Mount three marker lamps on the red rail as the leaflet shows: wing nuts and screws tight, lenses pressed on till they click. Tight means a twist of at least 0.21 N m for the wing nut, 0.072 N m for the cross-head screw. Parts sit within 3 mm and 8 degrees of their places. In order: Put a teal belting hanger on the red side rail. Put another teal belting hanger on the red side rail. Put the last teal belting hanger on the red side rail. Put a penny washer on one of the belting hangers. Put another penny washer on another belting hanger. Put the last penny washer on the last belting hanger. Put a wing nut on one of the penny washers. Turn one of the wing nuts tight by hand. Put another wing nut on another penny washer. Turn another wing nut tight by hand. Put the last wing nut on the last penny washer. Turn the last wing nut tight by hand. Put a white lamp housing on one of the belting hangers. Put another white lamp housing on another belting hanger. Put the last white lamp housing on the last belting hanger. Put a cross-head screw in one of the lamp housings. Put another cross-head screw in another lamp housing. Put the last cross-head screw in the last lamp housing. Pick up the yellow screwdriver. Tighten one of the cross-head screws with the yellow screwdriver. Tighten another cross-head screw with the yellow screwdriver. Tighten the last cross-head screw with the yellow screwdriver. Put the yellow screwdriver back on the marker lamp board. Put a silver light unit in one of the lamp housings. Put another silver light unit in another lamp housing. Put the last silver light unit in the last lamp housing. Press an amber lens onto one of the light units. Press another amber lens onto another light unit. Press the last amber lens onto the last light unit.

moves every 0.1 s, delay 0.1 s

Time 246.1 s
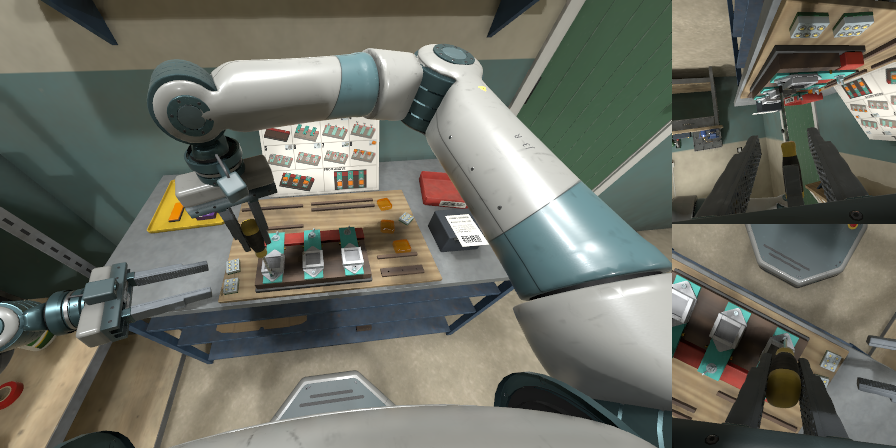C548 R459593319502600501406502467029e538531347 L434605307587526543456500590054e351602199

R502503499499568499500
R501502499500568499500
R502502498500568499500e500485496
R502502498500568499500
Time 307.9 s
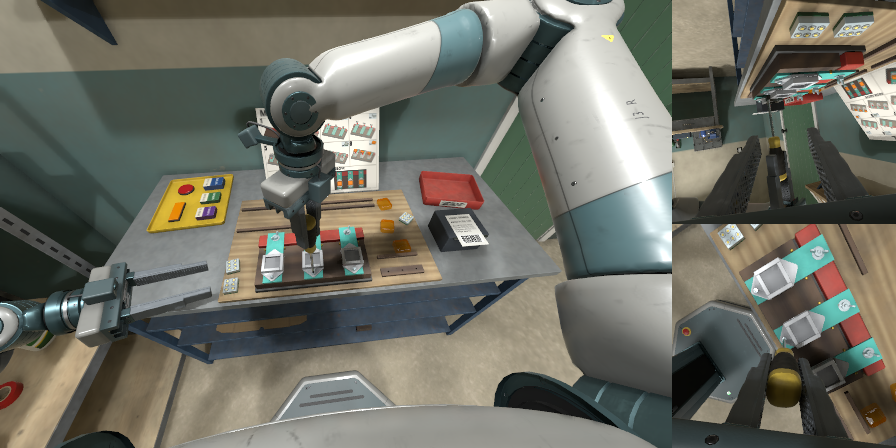C548 R485593323498600499569502572029e569512343 L434605307587526543456500590054e350602199

R502502499500537500500
R501502499500527500500
R502502499500523500500
R502502499500522500500
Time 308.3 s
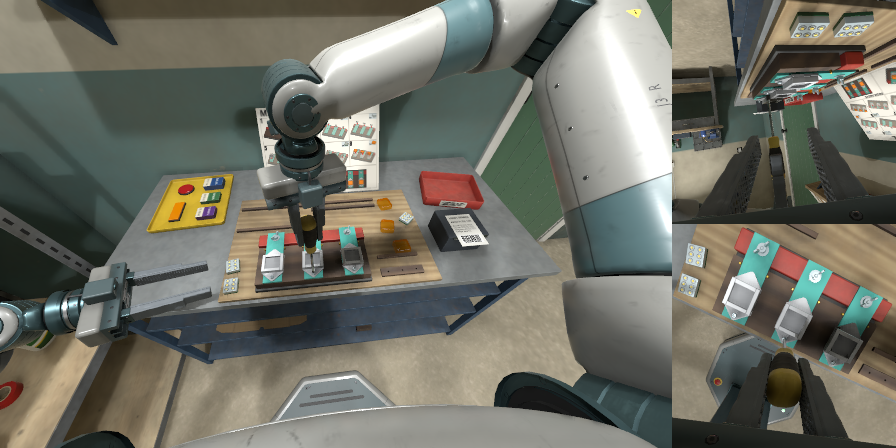C548 R485593323498600500593502536029e568509342 L434605307587526543456500590054e350602199

R502502499500524500500
R501502498500537500500
R501502498500550500500e494480491
R501502498500547500500
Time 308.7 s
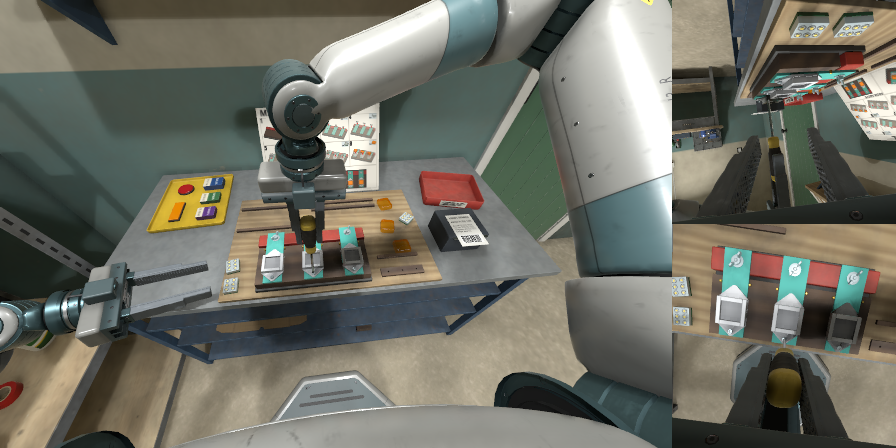C548 R486593323498600500600502504029e568506340 L434605307587526543456500590054e350602199

R501502498500535501500
R501499499500496500500
hold
hold
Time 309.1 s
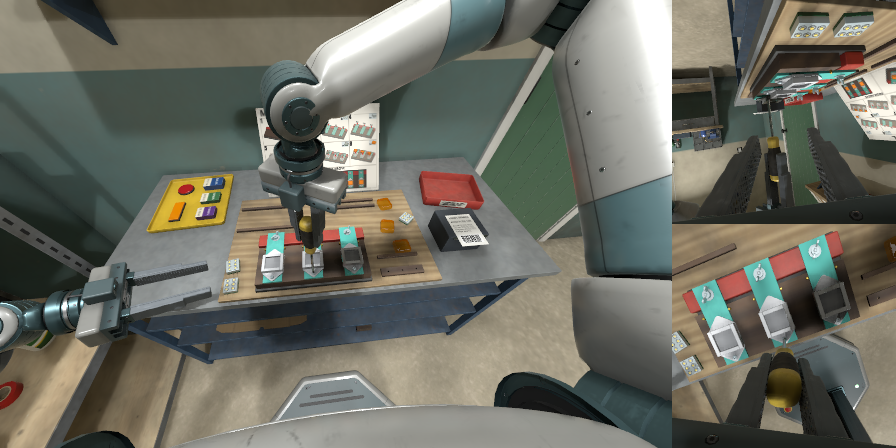C548 R486593322498600501595502470029e567502338 L434605307587526543456500590054e350602199

hold
hold
hold
R501501499500517500500
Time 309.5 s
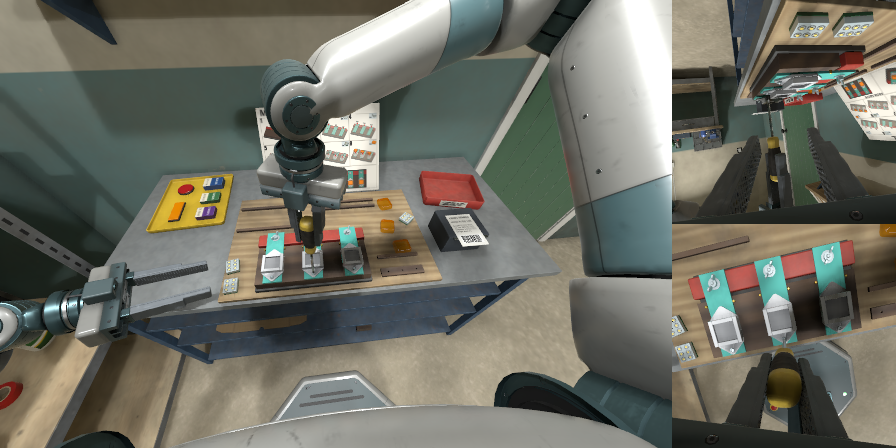C548 R486593322498600501597502475029e567502338 L434605307587526543456500590054e350602198

R501502498500534501500
R501502498500546501500e492482490
R501502498501546501500
R501501498500531500500
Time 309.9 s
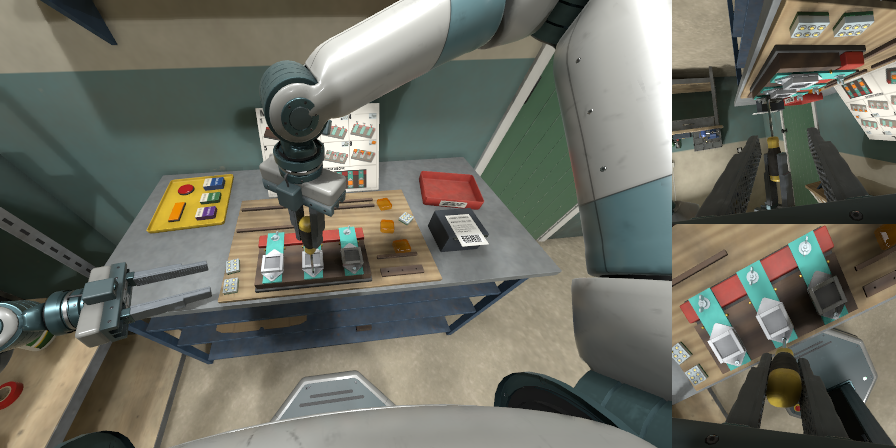C548 R486593322498600502579503439029e565496335 L434605307587526543456500590054e350602199

R501500499500513500500
R501497499500502500500
R501493499500498500500
R501480499499496500500
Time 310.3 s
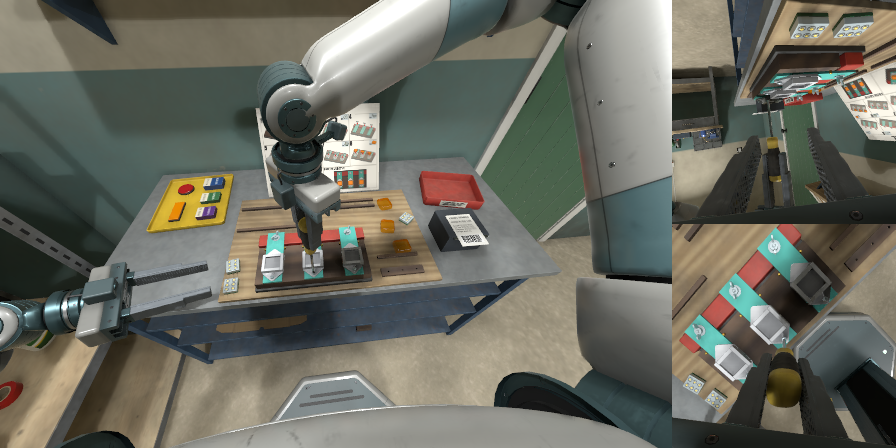C548 R486593322499600502567502426029e565495334 L434605307587526543456501590054e350602198

R503468498498491499500
R508473499498473499500
R512485500499455499500
R513494501500442499500
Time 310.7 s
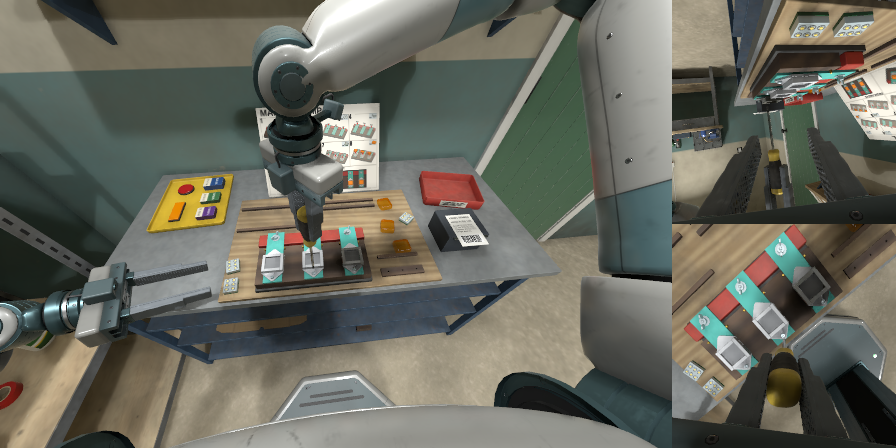C548 R487585322500600501577501436029e568494334 L434605307587526543456500590054e351602199

R512496501500439499500e512523512
R510497500500437499500e510522511
R510497499500437500500e510523510
R510498499500437500500e510524510
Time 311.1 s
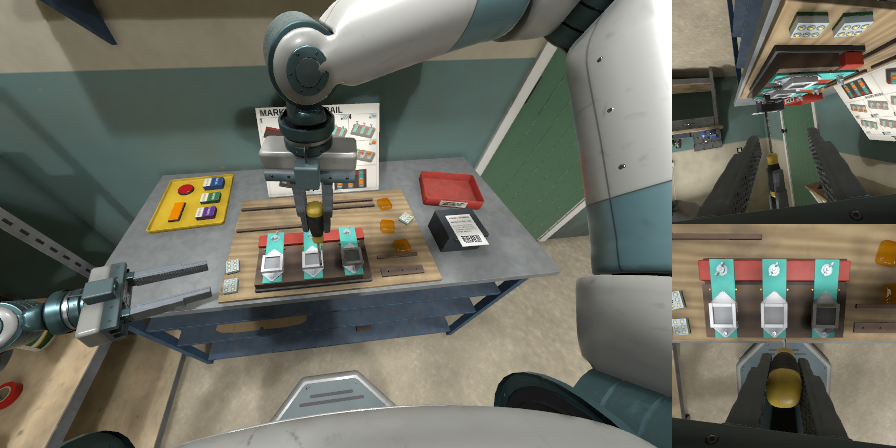C548 R490583322500600500600500506029e573502337 L434605307587526543456500590054e350602198

R511499500501438500500
R511500500501438500500
R511500500500437499500
R512499500500437499500
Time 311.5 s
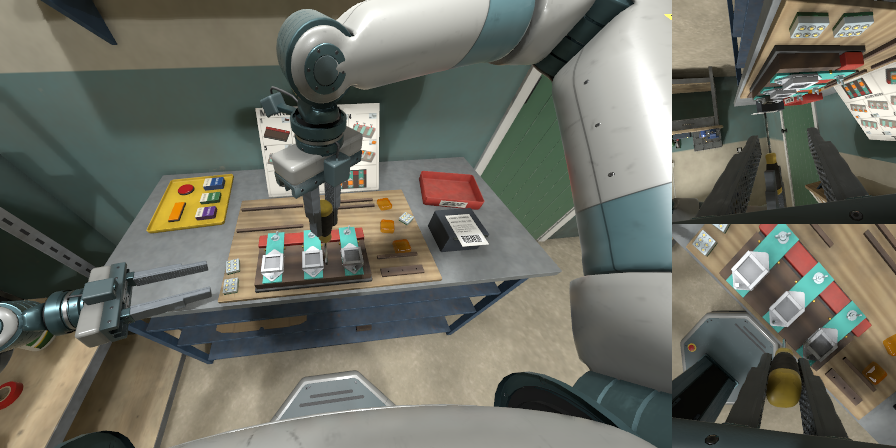C548 R494583322499600500557500582029e578513342 L434605307587526543456500590054e350602198

R512499500500437499500e508521506
R512499500500437500500e509520505
R512499500501437500500
R511500500501437500500
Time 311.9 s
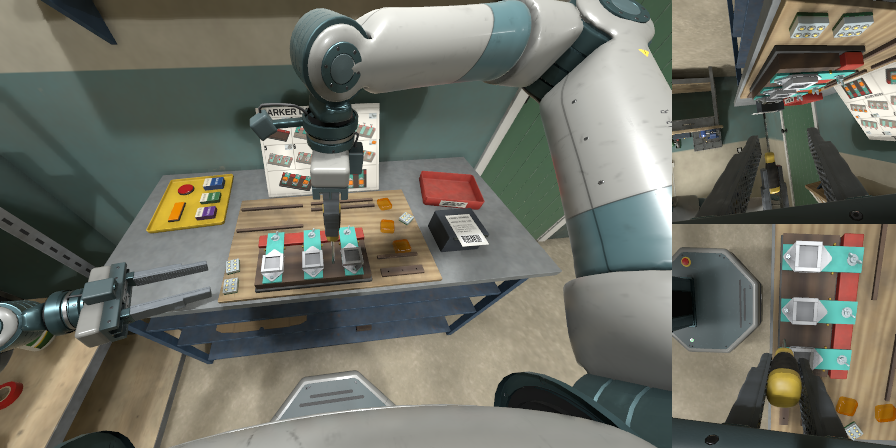C548 R498583323500600500490500600029e580519343 L434605307587526543456500590054e350602198

R511500500500438500500
R512499500500438499500
R512499500500437499500
R512499500501437500500e506519502
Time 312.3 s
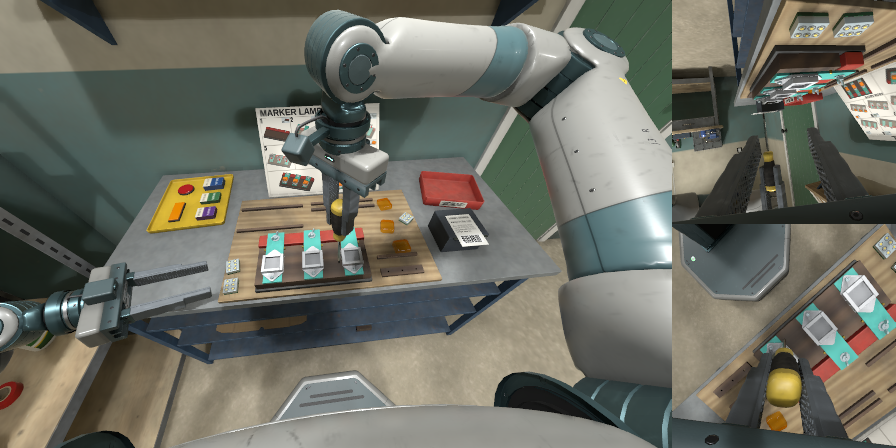C548 R502583323500600500416500555029e583530345 L434605307587526543456500590054e350602198

R511500500500437500500e506519502
R511500500500437500500e505520502
R511500500500437500500e504521502
R510501500500437500500e503521502
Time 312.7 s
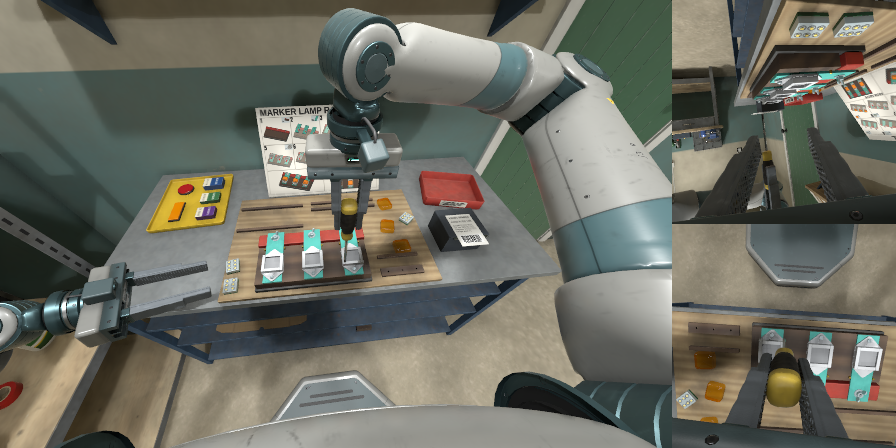C548 R506583323500600500403500477029e585537346 L434605307587526543456500590054e350602198

R509502500500438500500e503517501
R508503500501439500500e510494496
R507504500501443500500e517475492
R508512500502461499500e515480493
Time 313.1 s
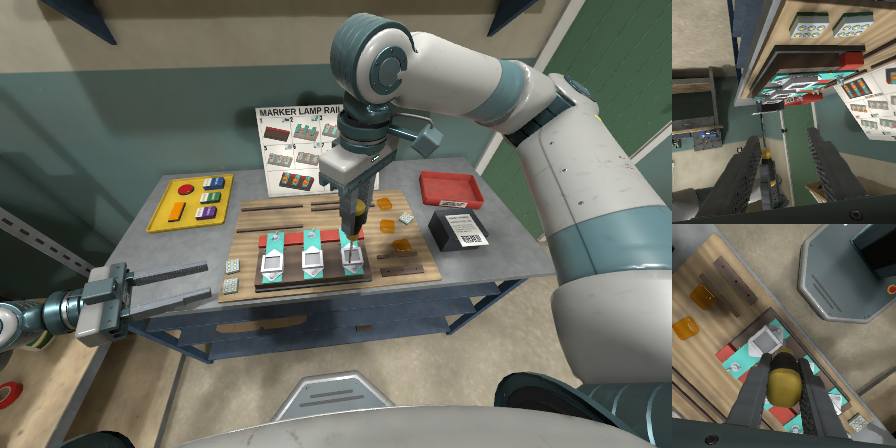C548 R509584324500600500447500415029e589536345 L434605307587526543456500590054e350602198

R509520500502481499500e510497496
R507518500
R504509500
hold
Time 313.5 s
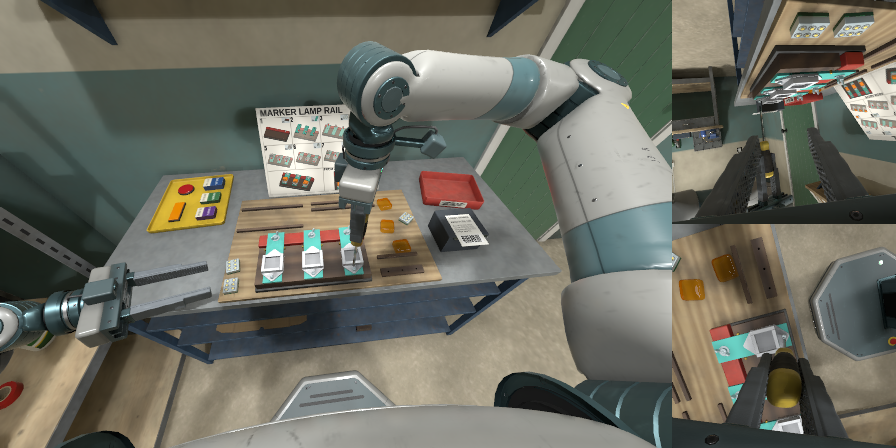C548 R511590324501600502471502404029e592536344 L434605307587526543456500590054e350602198

hold
hold
R501500499
R501501499
R501503499
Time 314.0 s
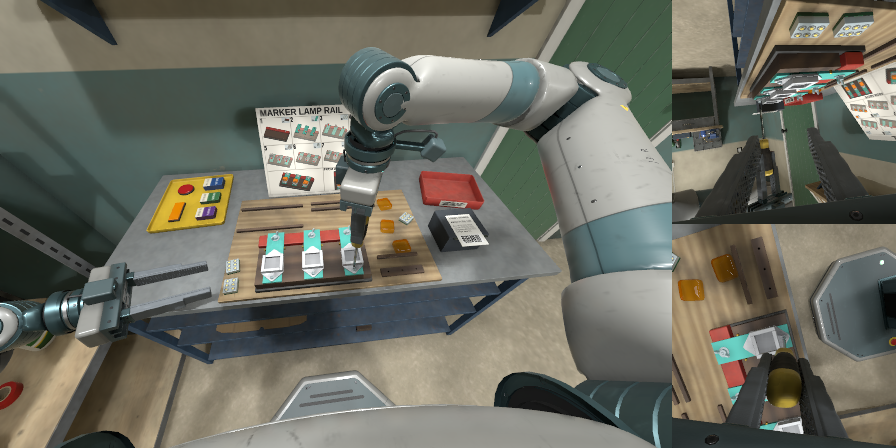C548 R511591324501600502470502405029e592536344 L434605307587526543456500590054e350602198

R501505499500502499500
R501506499500508499500
R501505499500518500500
R500503499501536501500
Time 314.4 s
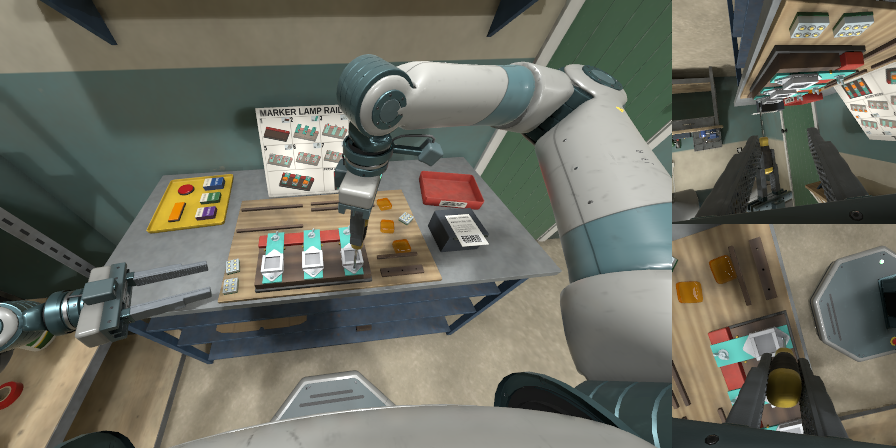C548 R511592324502600502467503406029e591537345 L434605307587526543456500590054e350602198

R500503500501553501500
R500503500500563500500e500488498
R500503501500567500500
R500503501500568501500
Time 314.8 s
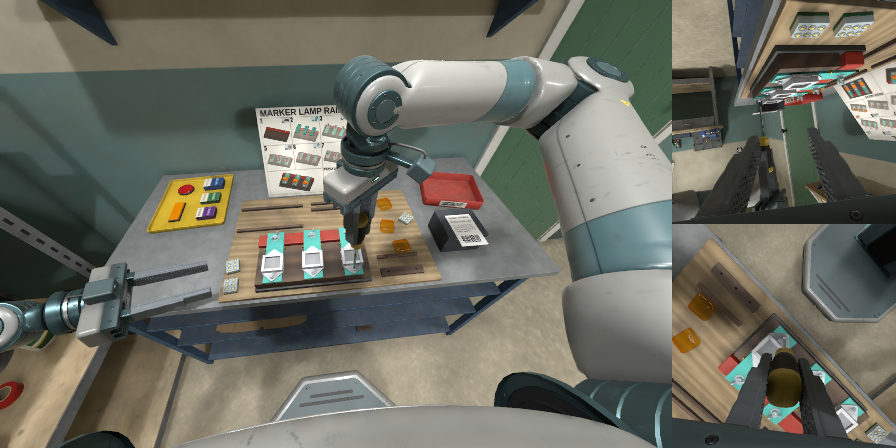C548 R511592324503600501421503439029e591534344 L434605307587526543456500590054e350602199

R501503501501568501500e503487496
R501504501501568500500
R501503501501568500500
R501503501500568500500e504486495
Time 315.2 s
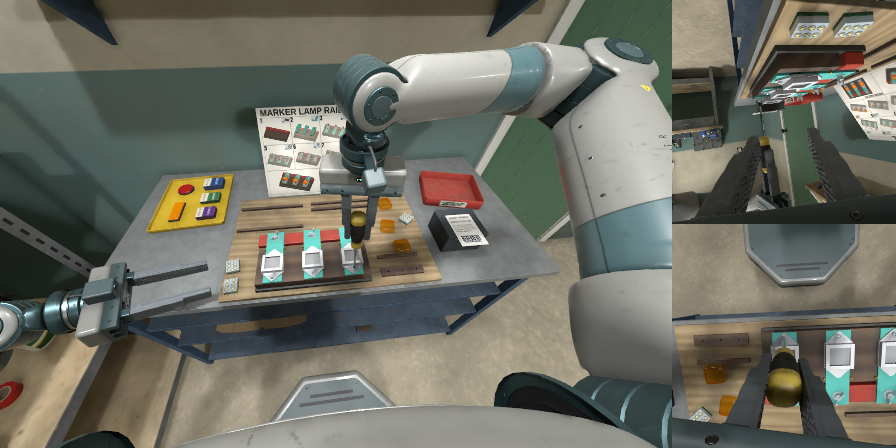C548 R510593325502600499402503520029e592528343 L434605307587526543456500590054e350602199

R502503501500568500500
R502503501500568500500
R503503500501567500500
R503503500500567500500e506485493
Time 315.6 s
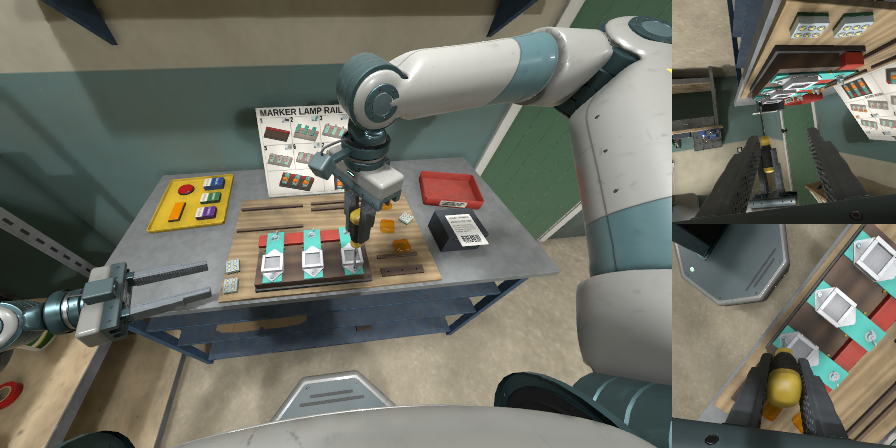C548 R510593326501600497460503592029e594522340 L434605307587526543456500590054e350602199

R503503500500568500500
R503503499500568500500
R503503499500568500500
R503503499500567500500e502483493
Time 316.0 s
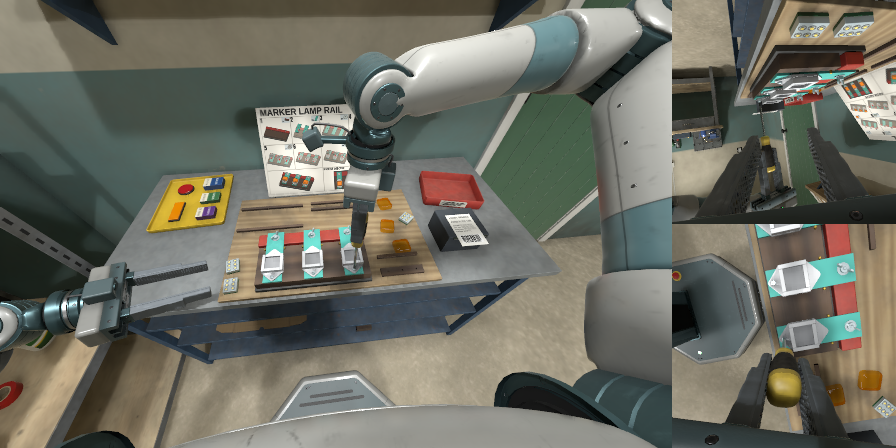C548 R511593326499600498543502590029e596515337 L434605307587526543456500590054e350602199

R502503498500568500500
R502503498500568500500
R502503498500568500500
R502503498500567501500e496480491
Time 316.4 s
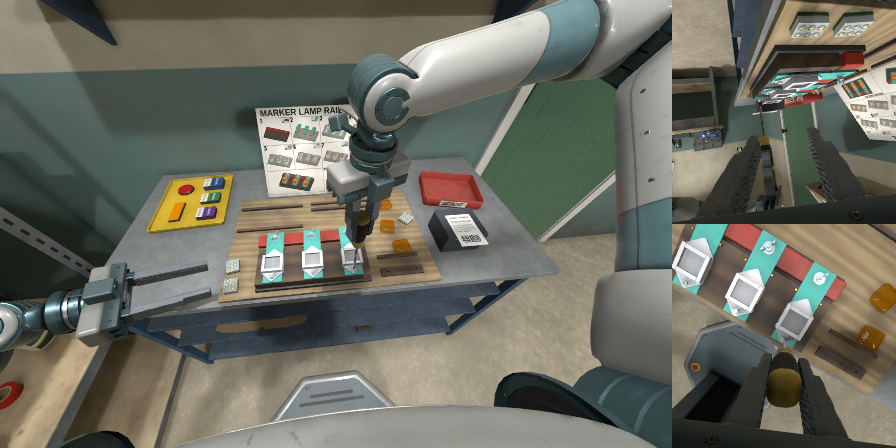C548 R511593326498600500593502536029e596510335 L434605307587526543456500590054e350603199

R502502498500563501500
R501499498501540501500
R501495499501511500500
R501495500500476500500
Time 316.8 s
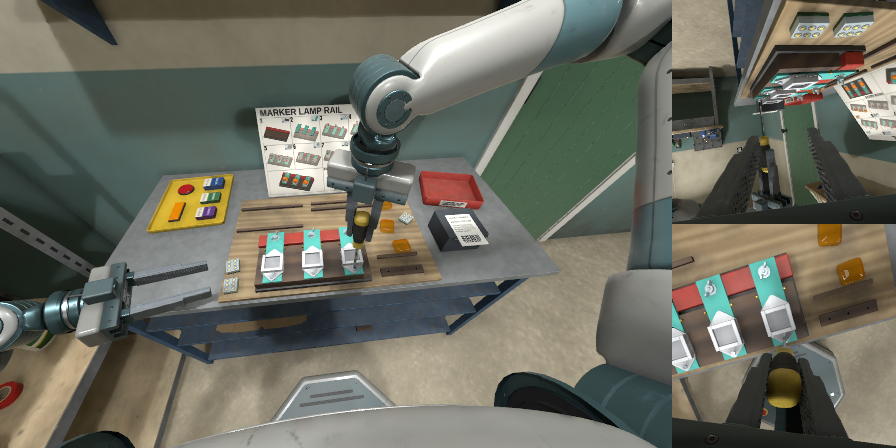C548 R512593325498600501593503463029e595503332 L434605307587526543456500590054e350602199

R501495500500451500500
R501498500500437500500e504520509
R500499500500433500500
R499500500500432500500
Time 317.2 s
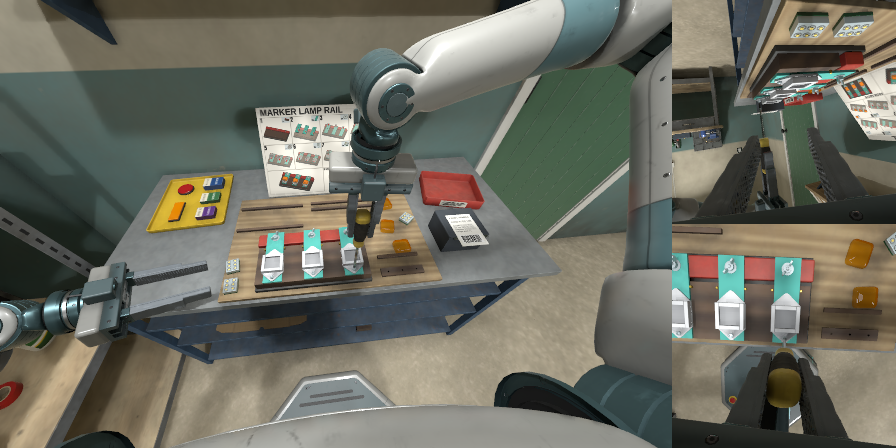C548 R512591325497600500599503511029e596507334 L434605307587526543456500590054e350602198

R499500500500432500500
R500499500501432500500e497519508
R500499499501432500500
R500499499501432500500
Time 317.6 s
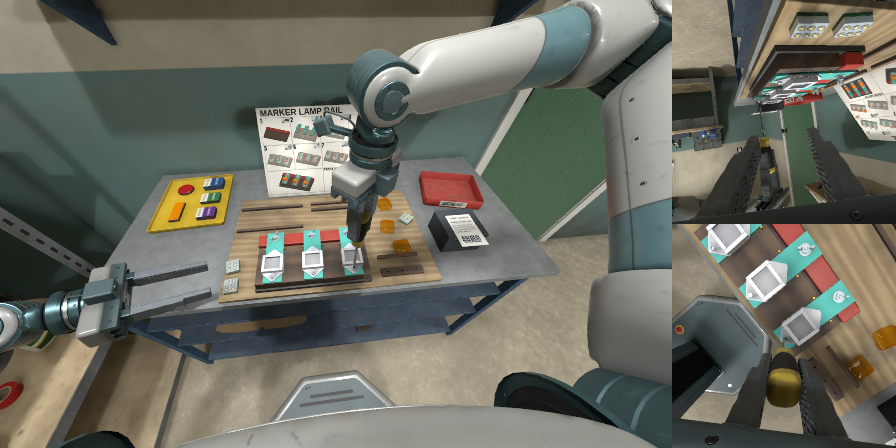C548 R511592325498600498547503588029e596517338 L434605307587526543456500590054e350602198

R499500499500432499500e493517509
R499500499500432499500
R500500498500432500500
R500499498500432500500e495514506
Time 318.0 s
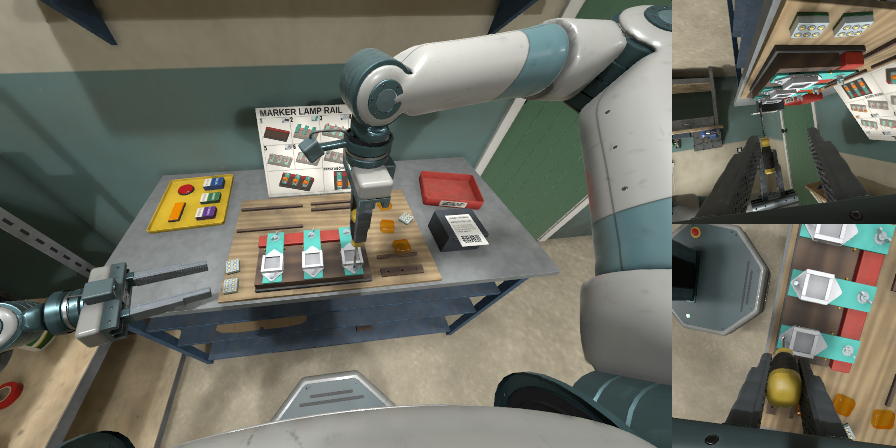C548 R510592325501600497463503593029e593523341 L434605307587526543456500590054e350602198

R501499498500432500500
R501499497501432500500
R501499497500432500500
R501500497500432500500e496515505
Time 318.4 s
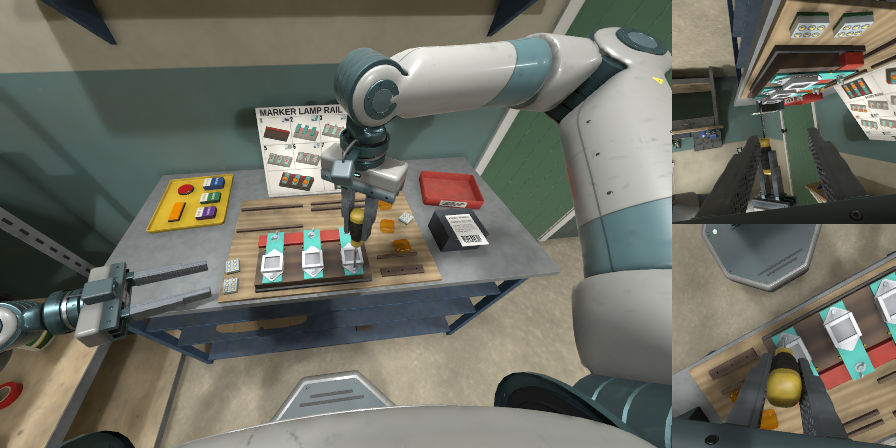C548 R510591325502600499409503542029e592527342 L434605307587526543456500590054e350602198

R502500498500432500500
R502499498500431500500
R502499498500431500500
R502499498500432500500e499517503
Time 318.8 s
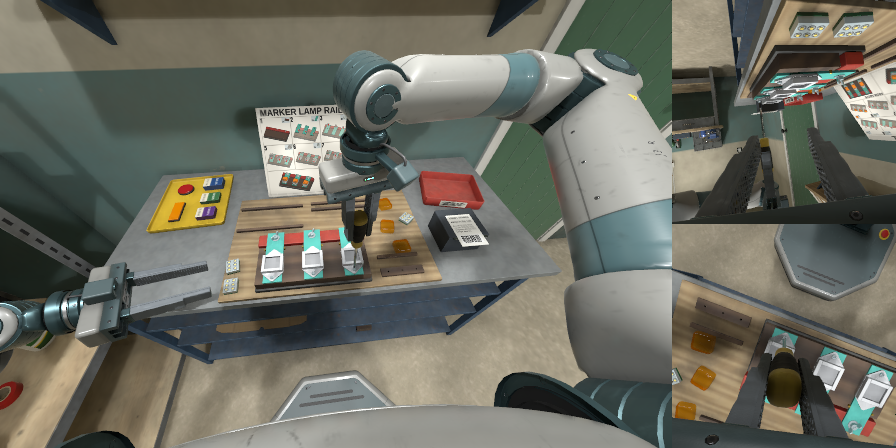C548 R511592324502600501415503448029e591535344 L434605307587526543456500590054e350602198

R502500499500437500500
R503502499500458500500
R502504499500483500500
R501504499500503500500
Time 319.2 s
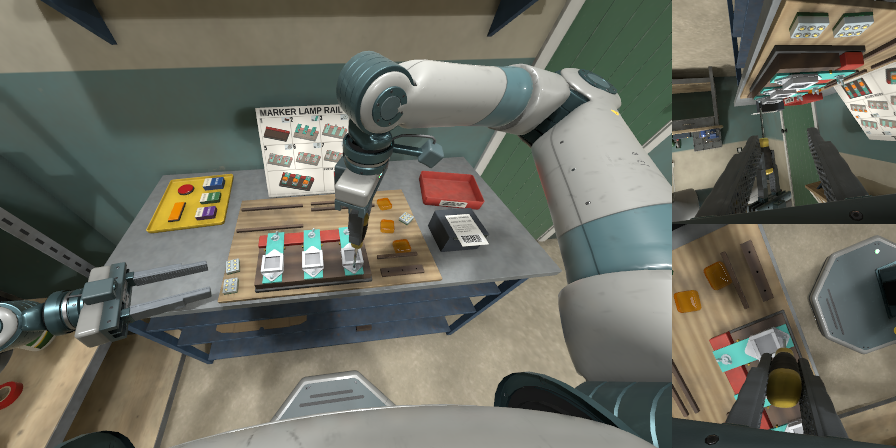C548 R511592324501600502466503406029e591539345 L434605307587526543456500590054e350602198

R501504499500511500500
R501503499501510500500
hold
hold
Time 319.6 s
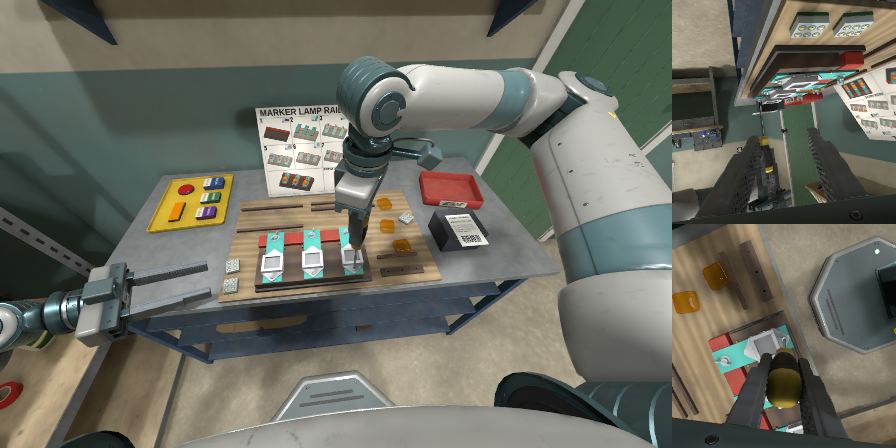C548 R511593324502600502458503409029e591539345 L434605307587526543456500590054e350602199

hold
R500502500500524500500
R500502500500548500500e500490499
R500502500500563500500
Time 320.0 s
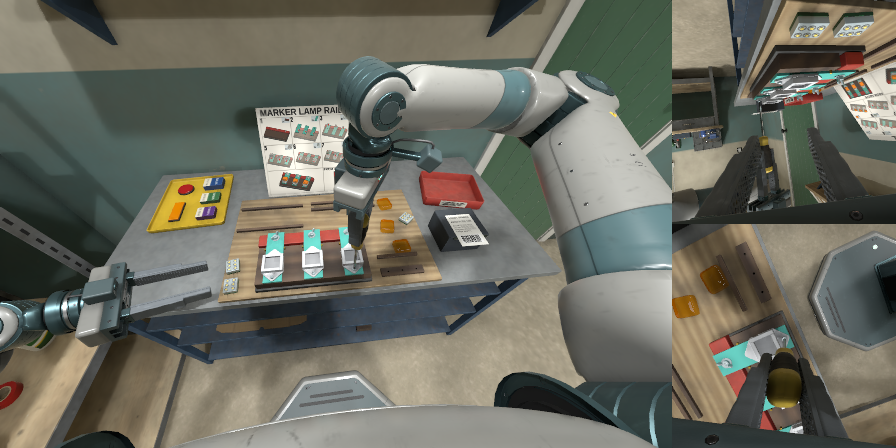C548 R511593324502600502450503413029e590539345 L434605307587526543456500590054e350602199

R500502500501567500500
R500502500501568500500e501484497
R500502501501568500500
R501502501500568501500
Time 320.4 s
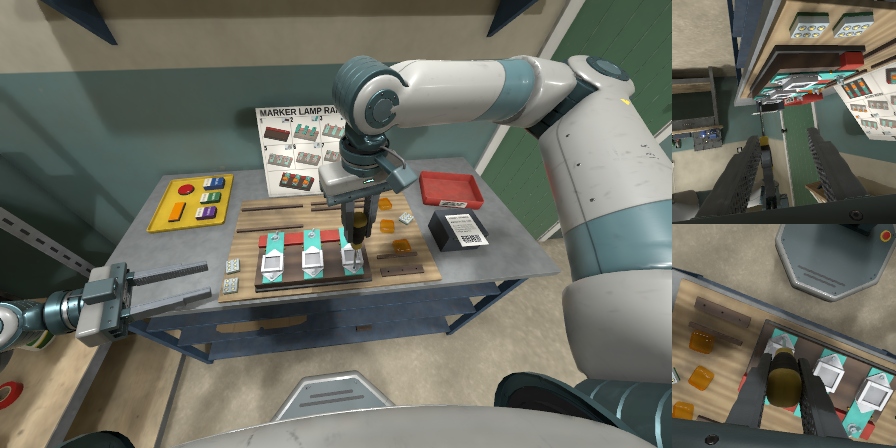C548 R510593325503600500401503487029e591531344 L434605307587526543456500590054e350602199

R502502501500568501500
R502502501501568501500e506487495
R502502501500568500500
R501502501500568500500
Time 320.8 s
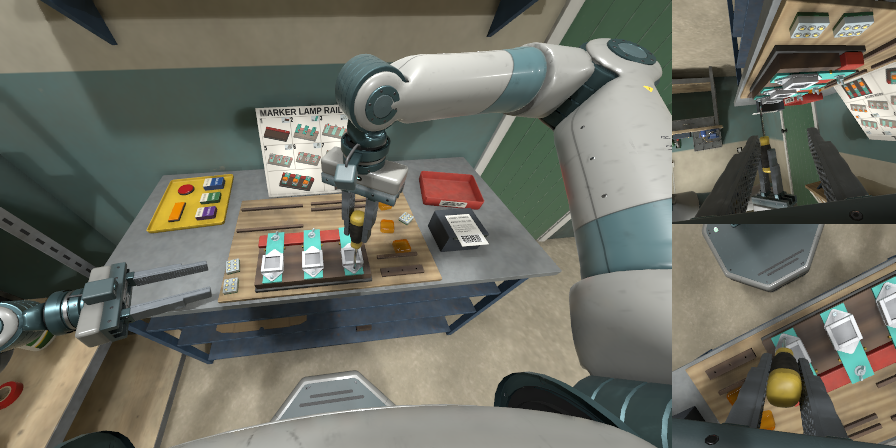C548 R510593325501600498425502566029e593527342 L434605307587526543456500590054e350602199

R502502501500568500500e505485494
R502502500500568500500
R503502500500569500500
R503502499501569500500e505484493
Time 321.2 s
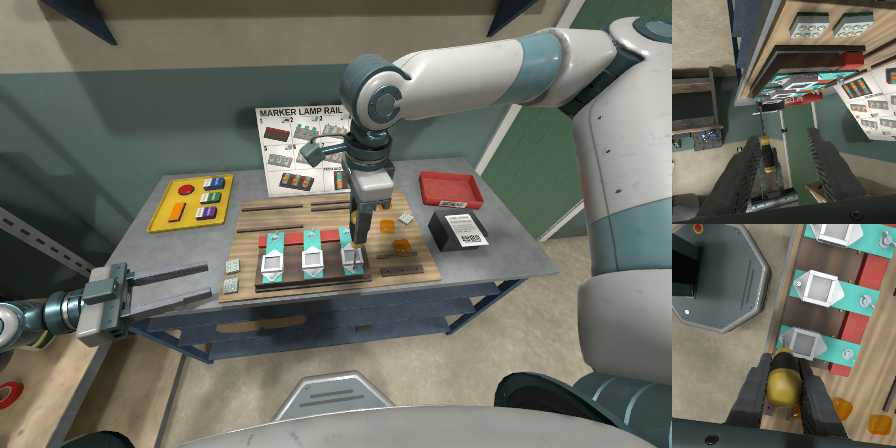C548 R511593326500600497490503600029e595523340 L434605307587526543456500590054e350603199

R503502499500568500500
R503502499500568500500
R502502498500568500500e501481493
R502502498500568500500
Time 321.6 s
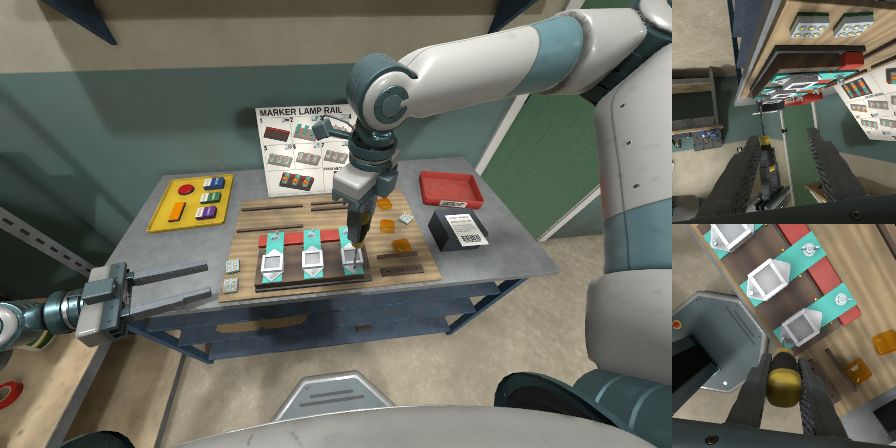C548 R511593326498600499577503564029e597515337 L434605307587526543456500590054e350602199

R502502498500568500500
R502502498500568500500
R502502498500564501500e495480492
R501499498501540500500
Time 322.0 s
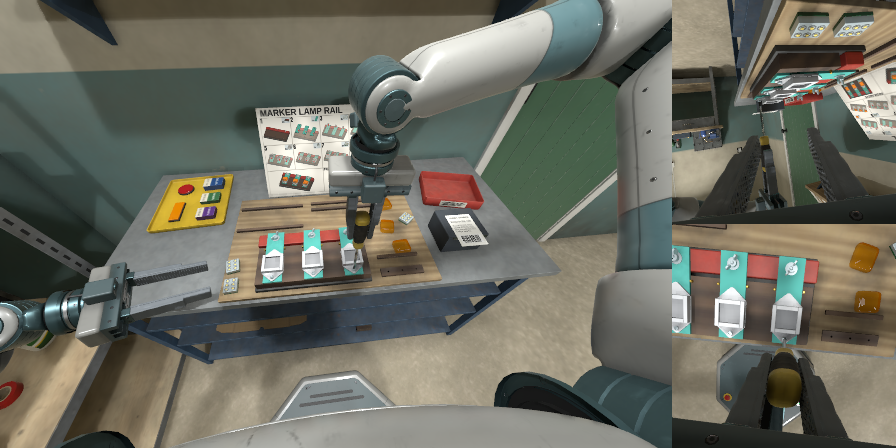C548 R512593325498600500600502495029e596510335 L434605307587526543456500590054e350602199

R501497498501511500500
R501496500500478500500
R501497501500454500500
R501499501500440500500
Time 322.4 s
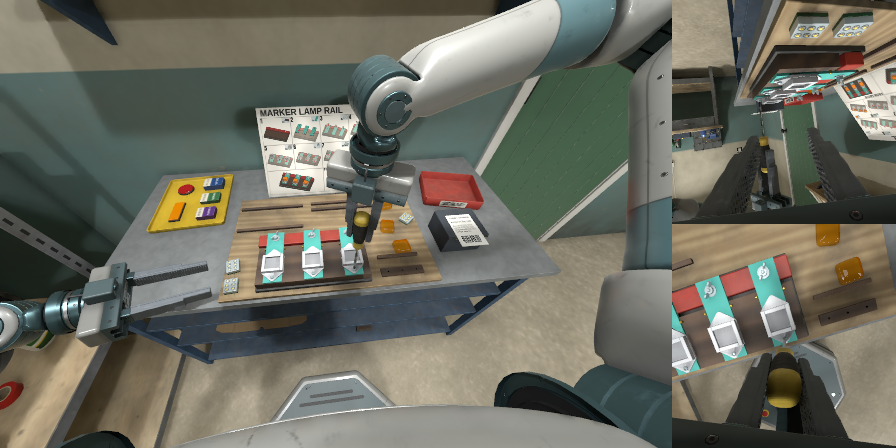C548 R512592325498600501598502479029e596508334 L434605307587526543456500590054e351602198

R500499500500436500500
R500499500500434500500e500518507
R500499500500433500500
R500499500500432500500
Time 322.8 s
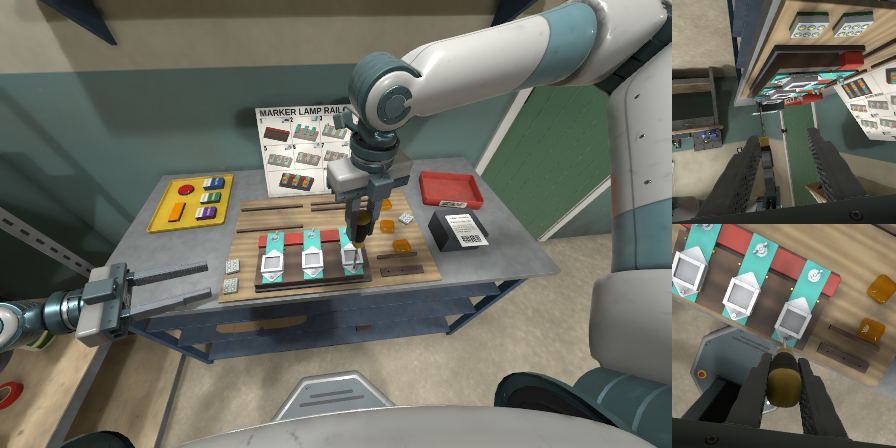C548 R511592325498600499582503557029e597515337 L434605307587526543456500590054e350602198

R500499499501432500500
R499500499501432500500e494517508
R499500499501432500500
R499499498500432499500
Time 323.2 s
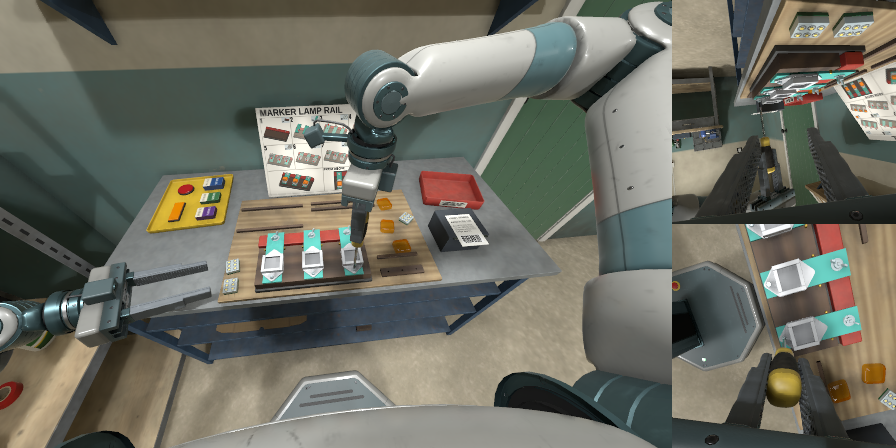C548 R511592325499600498520502598029e596521339 L434605307587526543456500590054e350602198

R500499498500432499500
R500499498500432500500e493514506
R501500498500432500500
R501500497500432500500
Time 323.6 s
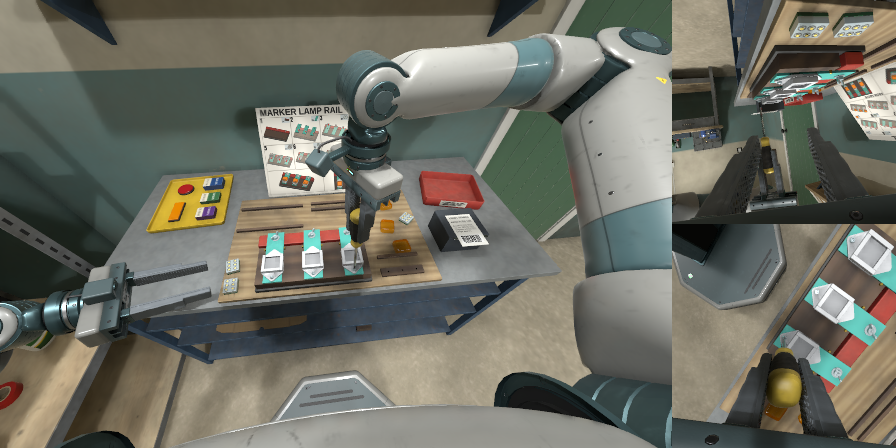C548 R510592325502600498430503572029e593528342 L434605307587526543456500590054e350602198

R501500497501432500500
R501499497500432500500e494513504
R501499498500432500500
R502499498500432500500
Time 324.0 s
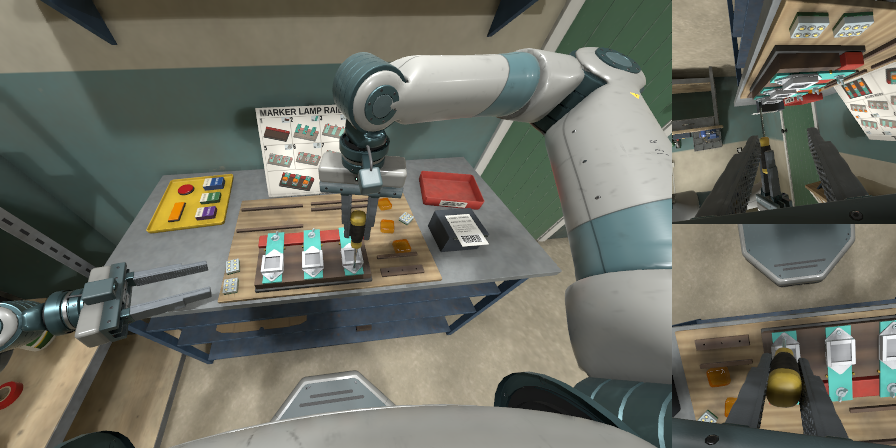C548 R510592325503600500400503504029e591532344 L434605307587526543456500590054e350602198

R503500498500432500500
R503499498500432500500
R503499498500434500500e501515502
R502502499500457500500
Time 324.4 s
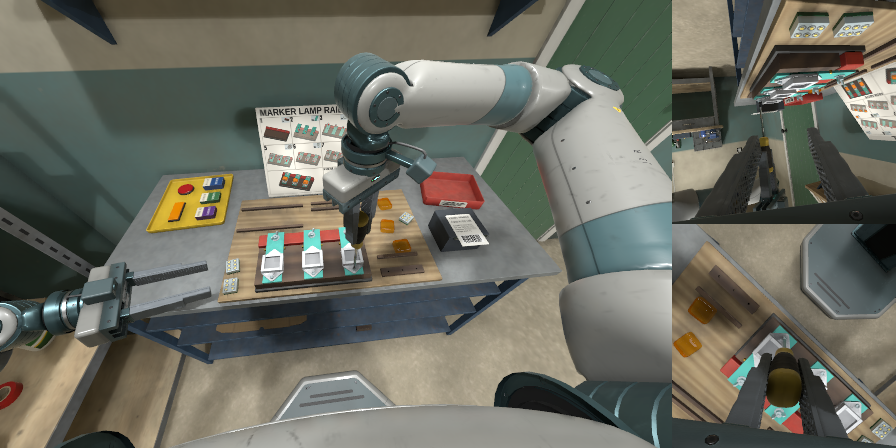C548 R511592324502600502432503426029e590538345 L434605307587526543456500590054e350602198

R501504499500489500500
R500505499500524500500
R500502500500548500500
R500502500500562500500
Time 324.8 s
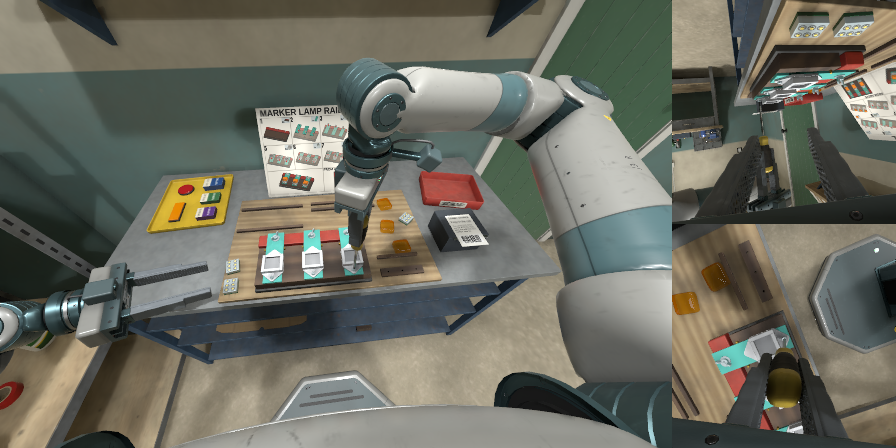C548 R511593324502600502453503412029e590540345 L434605307587526543456500590054e350603198

R500502500500567500500e502487498
R500502500501568500500
R500502501501568500500
R501502501501569500500e503485496
